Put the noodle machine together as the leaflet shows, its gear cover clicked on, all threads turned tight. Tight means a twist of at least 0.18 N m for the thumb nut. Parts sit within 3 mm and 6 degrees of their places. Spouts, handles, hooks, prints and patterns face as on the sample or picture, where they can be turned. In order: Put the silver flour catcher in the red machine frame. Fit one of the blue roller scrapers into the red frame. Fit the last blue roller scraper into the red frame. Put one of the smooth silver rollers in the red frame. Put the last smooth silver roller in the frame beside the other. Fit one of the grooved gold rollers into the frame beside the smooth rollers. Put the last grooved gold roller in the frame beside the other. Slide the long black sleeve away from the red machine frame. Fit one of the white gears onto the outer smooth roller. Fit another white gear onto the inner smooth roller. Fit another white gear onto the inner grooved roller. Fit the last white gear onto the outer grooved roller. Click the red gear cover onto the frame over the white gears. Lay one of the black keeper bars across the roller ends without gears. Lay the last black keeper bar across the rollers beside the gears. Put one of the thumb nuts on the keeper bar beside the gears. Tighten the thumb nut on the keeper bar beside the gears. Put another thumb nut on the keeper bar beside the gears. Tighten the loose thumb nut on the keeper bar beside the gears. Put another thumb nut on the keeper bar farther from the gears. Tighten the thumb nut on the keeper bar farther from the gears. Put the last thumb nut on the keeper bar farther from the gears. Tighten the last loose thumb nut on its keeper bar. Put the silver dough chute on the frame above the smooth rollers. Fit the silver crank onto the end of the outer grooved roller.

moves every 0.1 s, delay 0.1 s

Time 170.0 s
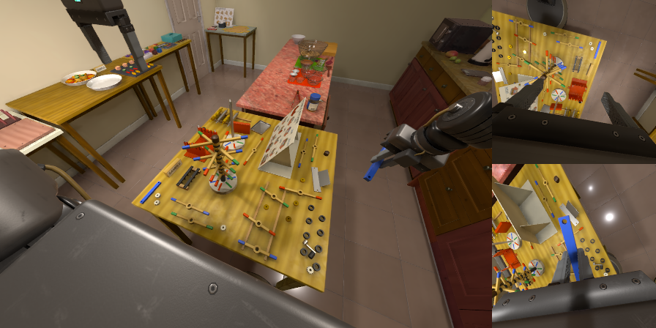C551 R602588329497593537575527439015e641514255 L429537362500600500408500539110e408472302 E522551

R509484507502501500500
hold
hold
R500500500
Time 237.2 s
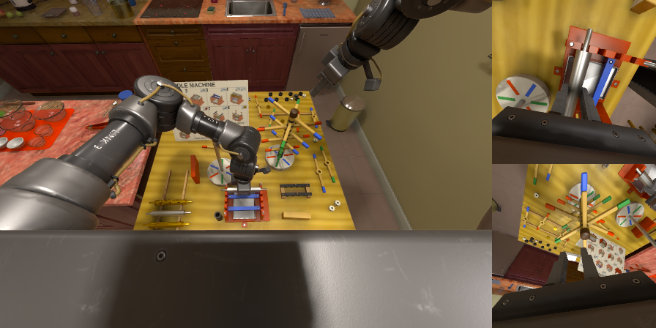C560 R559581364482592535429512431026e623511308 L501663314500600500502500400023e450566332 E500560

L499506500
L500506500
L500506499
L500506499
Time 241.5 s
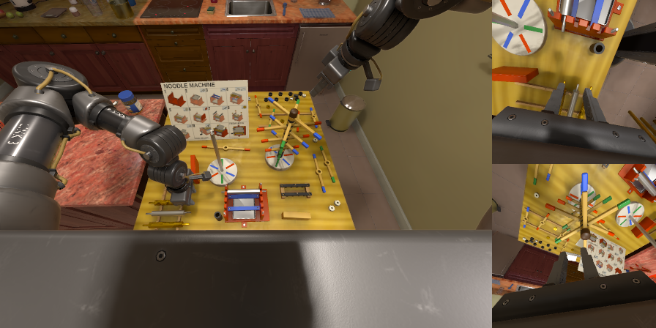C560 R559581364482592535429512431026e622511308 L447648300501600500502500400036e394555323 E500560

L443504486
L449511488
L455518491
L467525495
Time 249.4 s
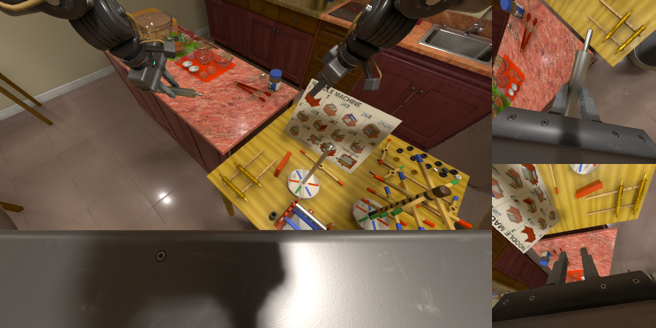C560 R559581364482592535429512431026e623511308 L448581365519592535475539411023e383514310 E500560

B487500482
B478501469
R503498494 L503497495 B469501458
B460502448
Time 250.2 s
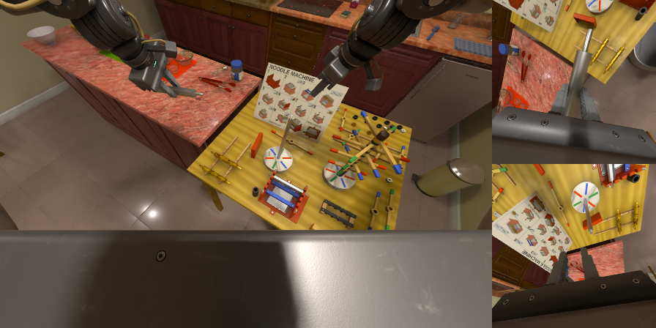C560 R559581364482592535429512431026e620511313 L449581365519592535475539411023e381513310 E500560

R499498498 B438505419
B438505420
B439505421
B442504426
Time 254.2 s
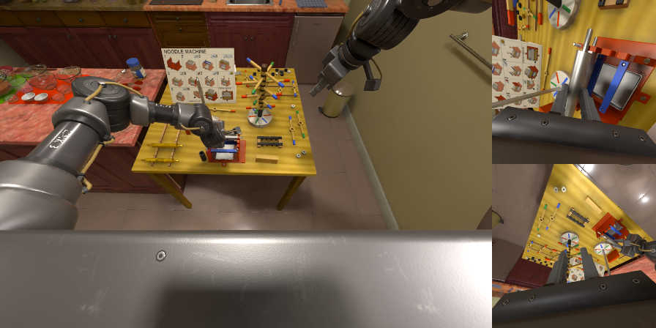C560 R559581364482592535429512431026e623511308 L476654384502573569497569428023e419565331 E500560

L499512500
hold
hold
hold
hold
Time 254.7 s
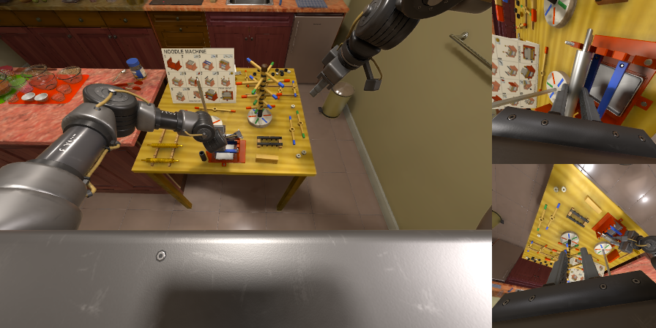C560 R559581364482592535429512431026e623511308 L476658384502572570498570428023e421569330 E500560

L500501500500501502500
L500502500501501505500
L500504500501501506500
L500505499
L499505500
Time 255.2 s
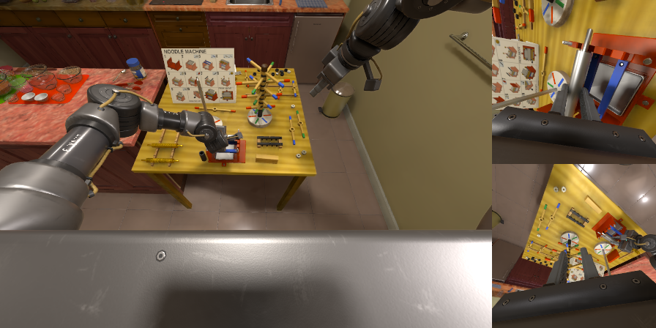C560 R559581364482592535429512431026e623511308 L476660384498571570493570429023e424570330 E500560

L501504499
L502503499500500499500
L502503499500500497500
L501503500500500495500
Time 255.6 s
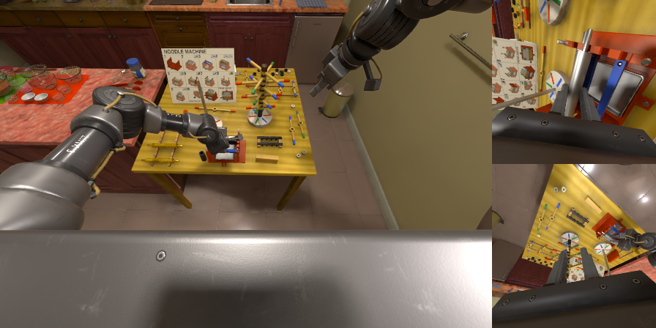C560 R559581364482592535429512431026e623511308 L476662384498571570494570429023e424571330 E500560

L500504500
L499505500500500498500
L499506500500500499500
L499506500
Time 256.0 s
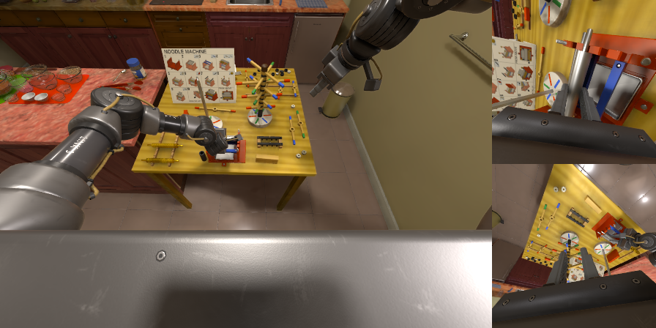C560 R559581364482592535429512431026e623511308 L476663384502572570497570428023e423572330 E500560

L500506499
L500506499
L500506499
L500506500
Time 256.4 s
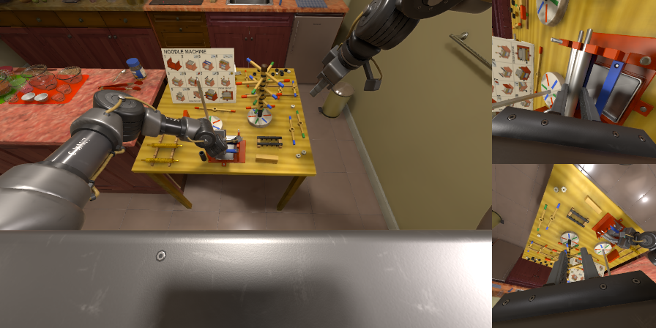C560 R559581364482592535429512431026e623511308 L476666384502572570497570428023e423574329 E500560

L500505500
L500505500
L500505500
hold
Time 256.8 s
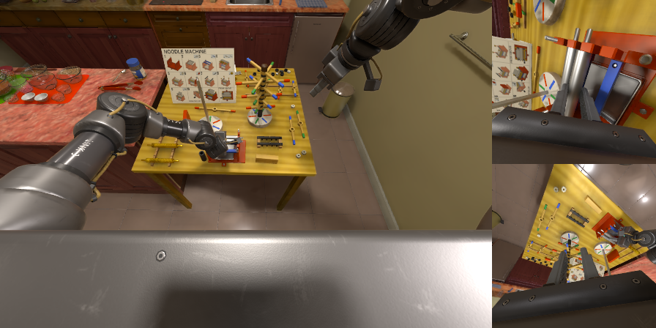C560 R559581364482592535429512431026e622511308 L476668384502572570497570428023e424575329 E500560

hold
hold
L499501499500500500510
L499501499500500500508
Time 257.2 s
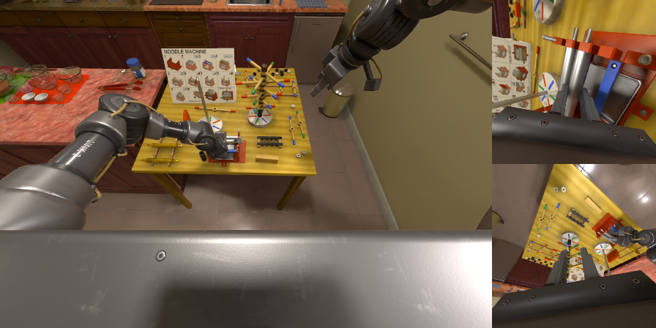C560 R559581364482592535429512431026e622511308 L476669384502571570497570429023e424575329 E500560

hold
L500500500
L500495497
L500486492
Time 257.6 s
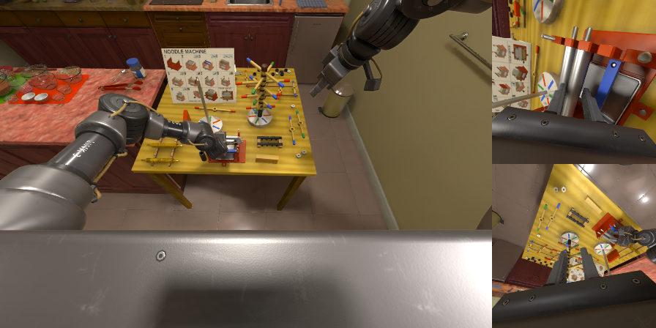C560 R559581364482592535429512431026e623511308 L476669384502571570497570429031e424575329 E500560

L500477490
L500471492
L499472494
L500476496
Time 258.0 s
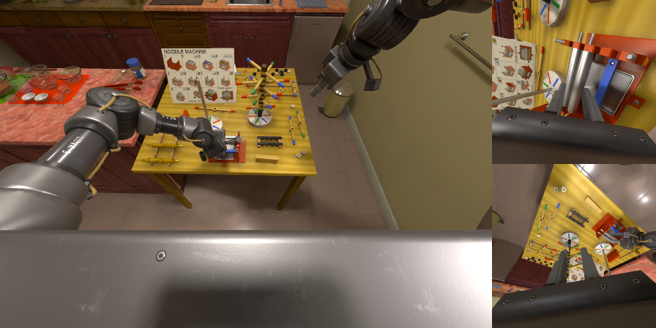C560 R559581364482592535429512431026e623511308 L476659380502571570497570429031e420570330 E500560

L500484498
hold
hold
L500500500
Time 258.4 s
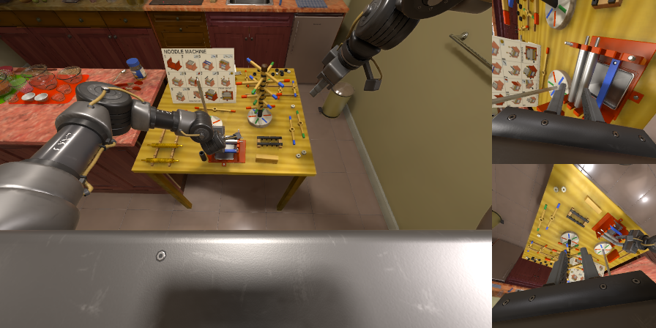C560 R559581364482592535429512431026e622511308 L475655380502571570497570429031e419568330 E500560

hold
hold
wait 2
L489495500498500500505
L477491500496500500500
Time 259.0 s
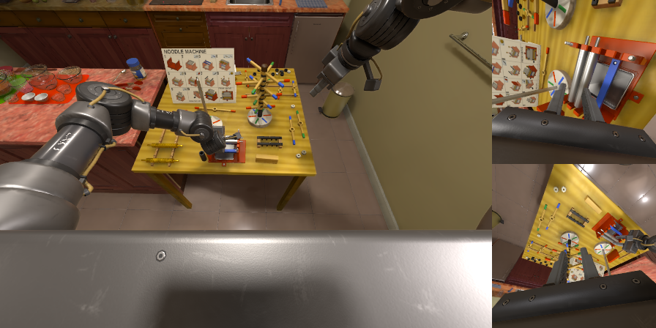C560 R559581364482592535429512431026e622511308 L474655380502572569497569428031e418567330 E500560

L463485502495500500500
L455484501494500500500
L448482502493500500500
L445483502492500500500
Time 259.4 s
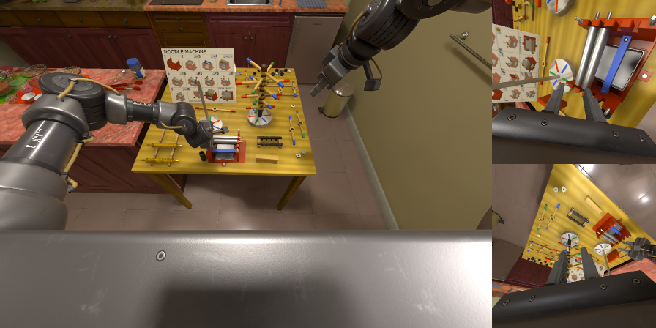C560 R559581364482592535429512431026e623511308 L461649380502576565497565424036e408561328 E500560

L444485502492500500500
L444488502492500500500
L443492501492500500500
L441496502492500500500
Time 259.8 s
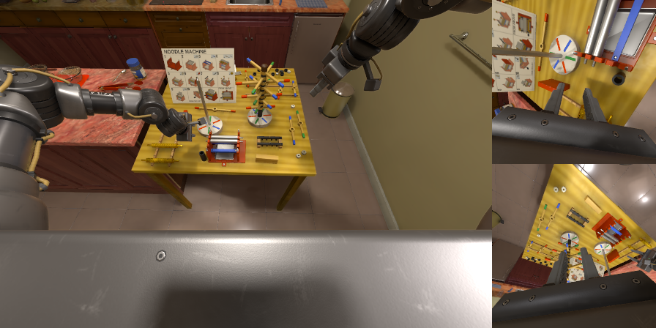C560 R559581364482592535429512431026e622511308 L437644381502583555497555417036e387552319 E500560

L441502502492500500500
L442508501492500500500
L444514501493500501500
L446518501493500501500
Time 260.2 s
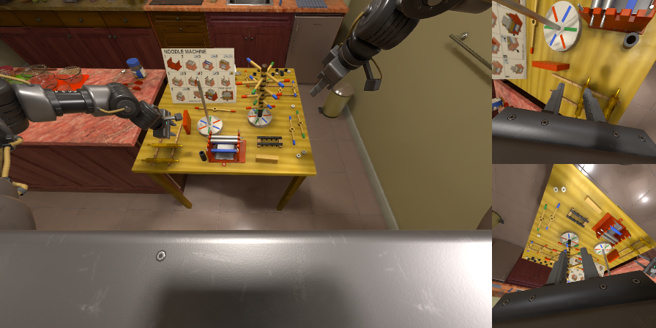C560 R559581364482592535429512431026e623511308 L417645382502588547497547412036e379550314 E500560

L451522501493500500500
L456524501493500500500e499509499
L466526501494499500500
L475526502495500501500
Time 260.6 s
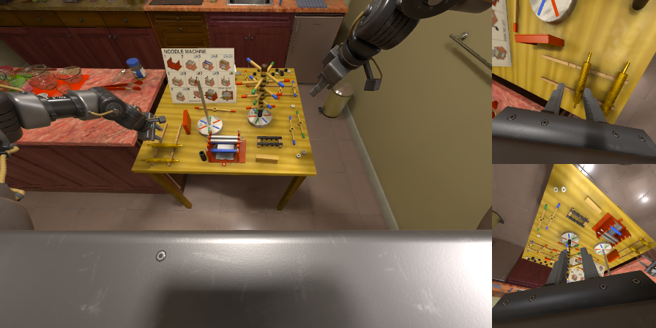C560 R559581364482592535429512431026e623511308 L398654383502592538497538408036e375553310 E500560

L486524502
L494520502498500500500
L499512501
hold
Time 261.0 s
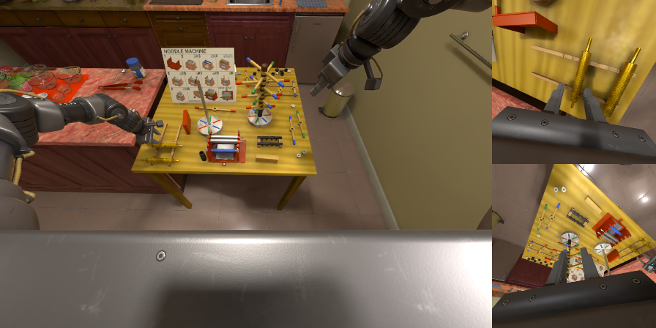C560 R559581364482592535429512431026e623511308 L393663383502594534497534406036e378559312 E500560

hold
hold
L500500500
L500502501
L500512502
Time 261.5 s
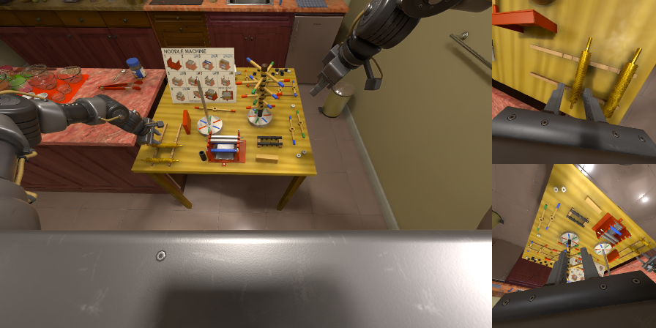C560 R559581364482592535429512431026e623511308 L393663384502594535497535406036e378559312 E500560

L500524503
L500533504500500501500
L500535505
L500530505
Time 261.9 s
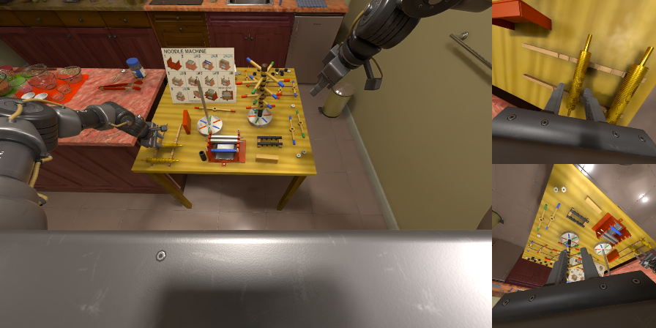C560 R559581364482592535429512431026e623511308 L393672385501594534497534406036e382565314 E500560

L500523504
L500513502
hold
hold
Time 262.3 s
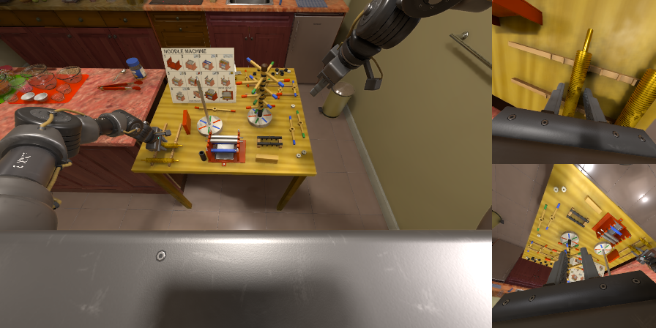C560 R559581364482592535429512431026e622511308 L393681386501594534497534406036e388573316 E500560

hold
hold
L500499500500500500464
hold
hold
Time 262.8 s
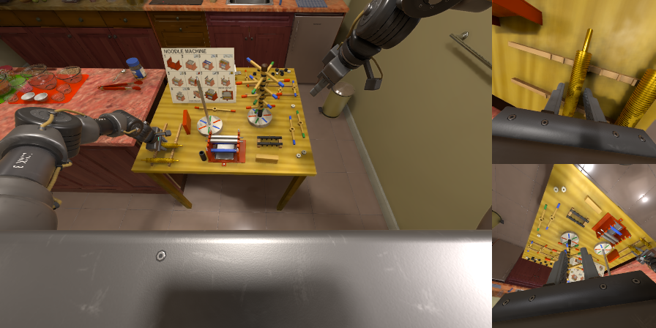C560 R559581364482592535429512431026e623511308 L393680386501594534497534406032e388573316 E500560

hold
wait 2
L500494500
L500482500
L503467500502500500500
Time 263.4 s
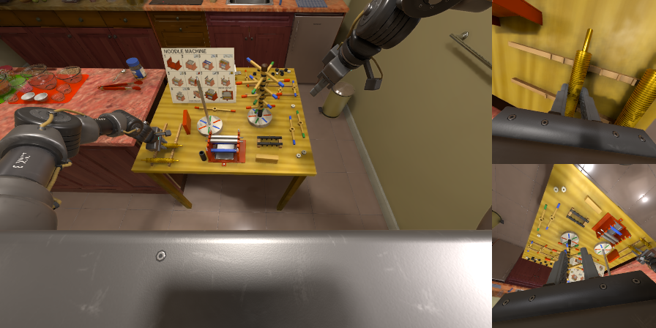C560 R559581364482592535429512431026e623511308 L393679386501594534497534406023e387571315 E500560

L509455499504500500500
L521453498506500500500
L535457497507500499500
L547467495507500499500
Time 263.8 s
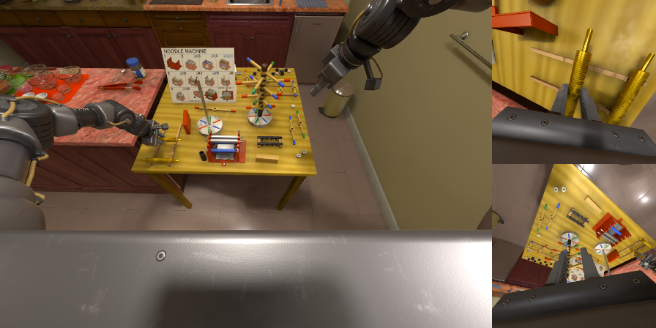C560 R559581364482592535429512431026e623511308 L398663386501592540497540408023e379559313 E500560

L553477495507500500500
L557484495507500500500
L558487494507500500500
L558489493507500499500e521499515
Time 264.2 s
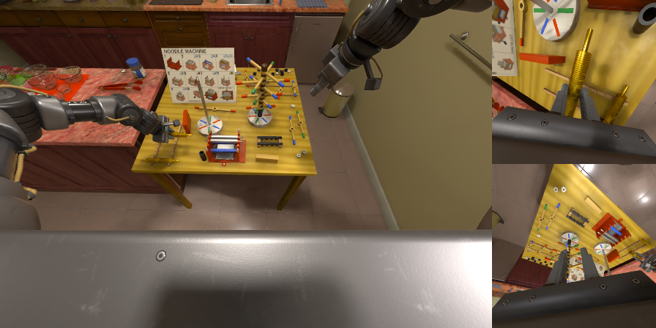C560 R559581364482592535429512431026e623511308 L416655384501588548497548412023e380557314 E500560

L559490493507500499500
L559491493508501500500
L558492493508501500500
L559493494508500500500
